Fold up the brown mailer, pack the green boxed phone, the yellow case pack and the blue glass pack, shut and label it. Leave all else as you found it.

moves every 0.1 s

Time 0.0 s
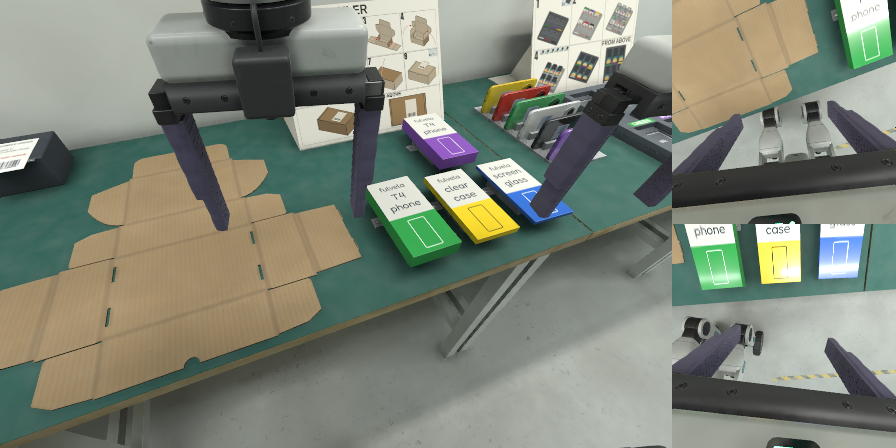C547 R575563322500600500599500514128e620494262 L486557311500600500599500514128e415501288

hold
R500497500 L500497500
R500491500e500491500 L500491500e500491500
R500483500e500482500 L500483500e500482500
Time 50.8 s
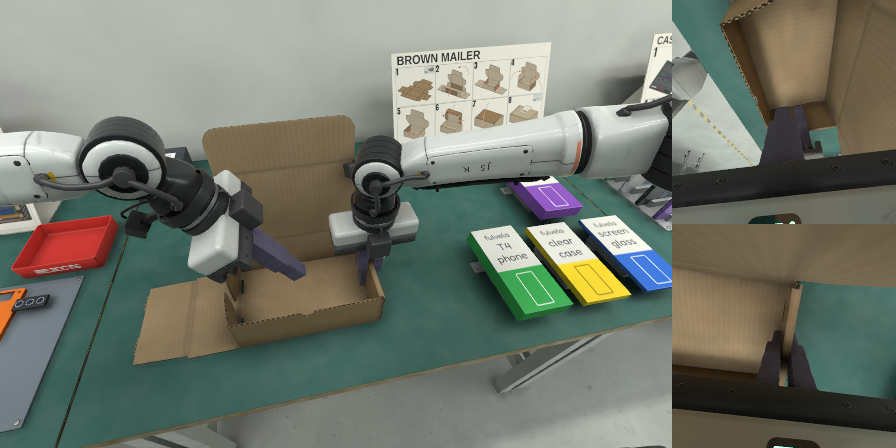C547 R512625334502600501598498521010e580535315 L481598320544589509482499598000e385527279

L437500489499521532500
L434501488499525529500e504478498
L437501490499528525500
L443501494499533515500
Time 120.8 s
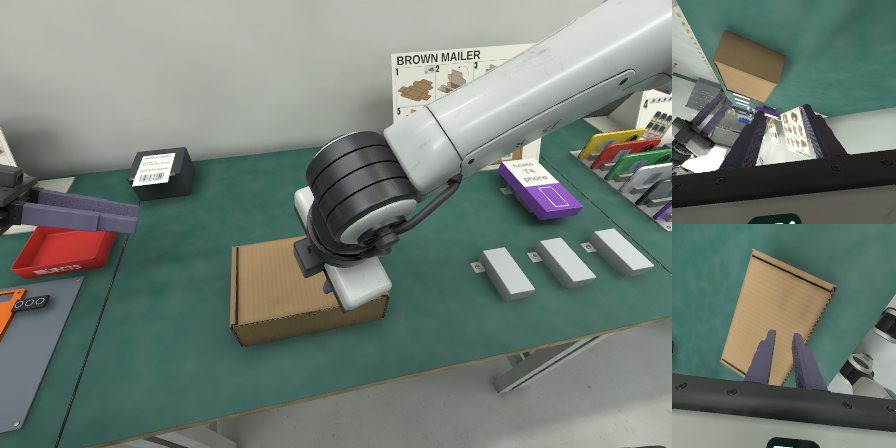C547 R495597319487594532549534419026e569504310 L418586337582550529448543574056e364535244

R518495520495471492500 L476504518484477482500
R518495519495470492500 L475504518484477482500
R518495520496470492500 L476505518483477482500
R519495520496470492500 L476505518483478482500
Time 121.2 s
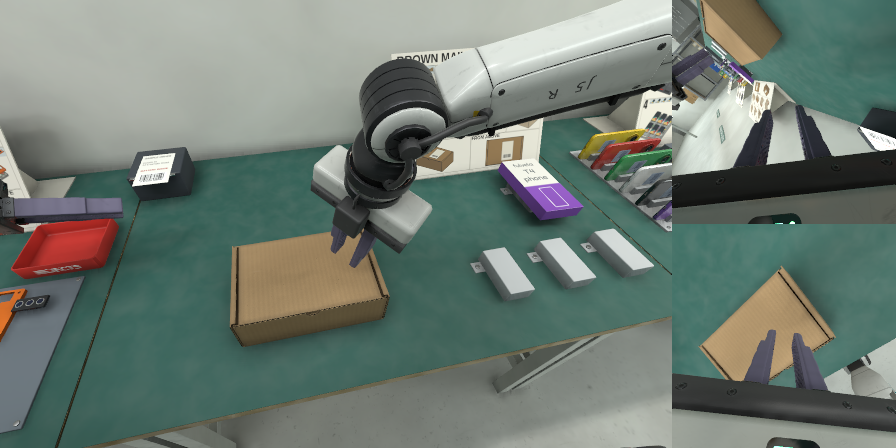C547 R503594327487597519583521448026e582507308 L408588345581536546444573539035e364539243

R520495520495470492500e512507498 L474505517484478482500
R520494520495470492500e507505499 L474505518484477483500e499502496
R520494520496470492500e503505501 L474506518484477483500e498500496
R520495520496470493500e500506502 L474506517484477482500
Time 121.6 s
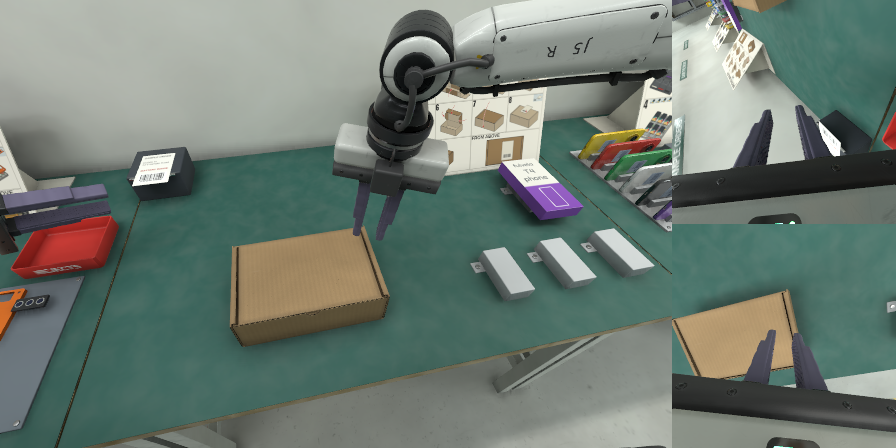C547 R511592336493600507599508489026e586510308 L396590353570529565461592502035e364540242

R520495520495470493500 L473508517484477482500
R519494519496472493500 L473508517484478482500
R512497512498483495500 L474509518484478482500
L477510520484478483500
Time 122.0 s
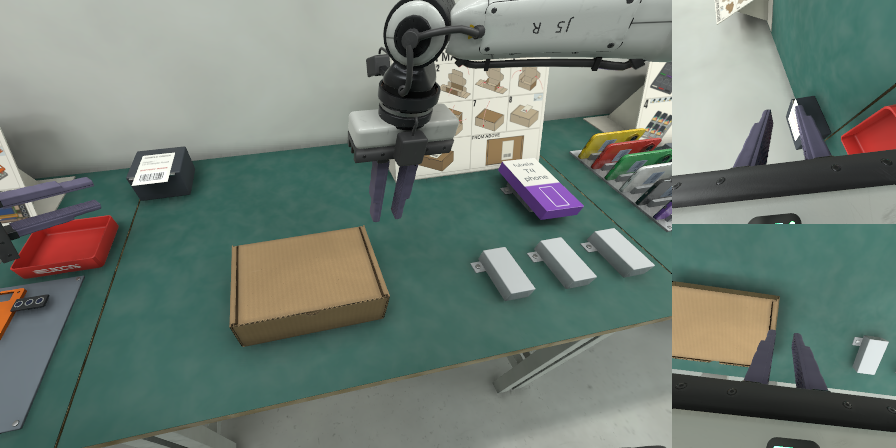C547 R518590343499600500598501520026e585512309 L384594360554529579493595470035e364541241

R500500500500499499500 L485516526487483487500
L494521533492489492500
R500500501 L507526539496494496500
L516526538
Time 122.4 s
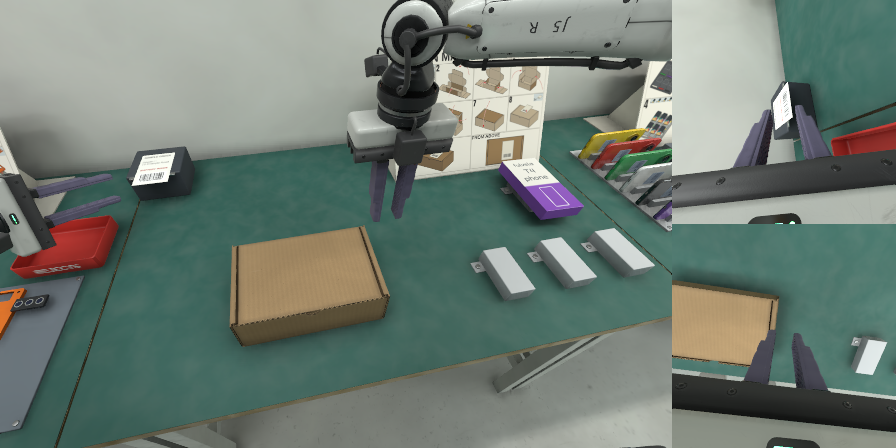C547 R518590343500600500598500521026e584512309 L384603375546532583509591459035e368545253

L513517523e514512525
L505505507e505500510
Le500498500
L501499500
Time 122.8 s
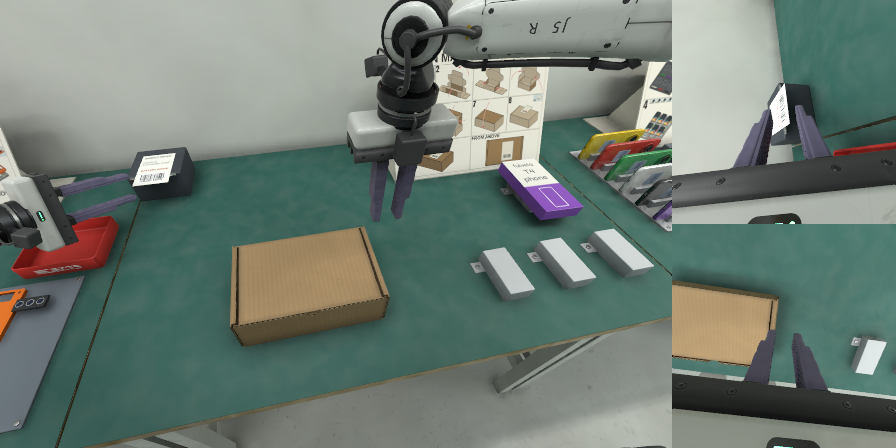C547 R518590343500600500598500521026e584512309 L386606379546532583509591460035e372548260

hold
hold
hold
L508506510
L515511520
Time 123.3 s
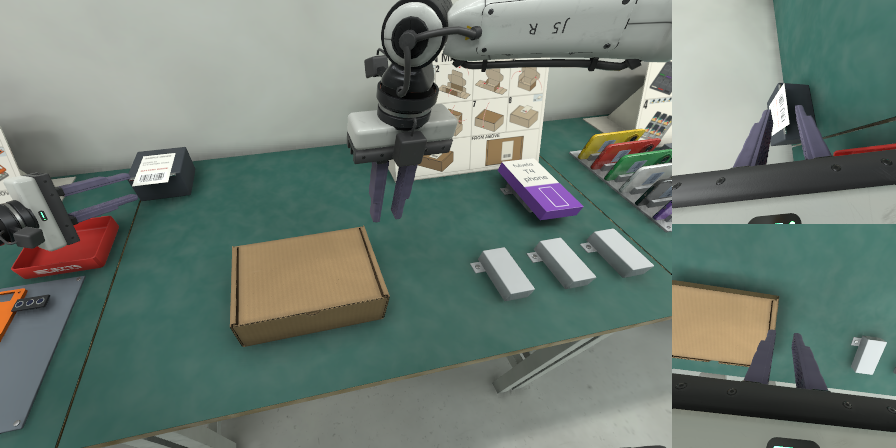C547 R518590343500600500598500521026e584512309 L387607381546532583508591460035e373549261

L516510521
L510503516501500500480
L504498508
L501495502
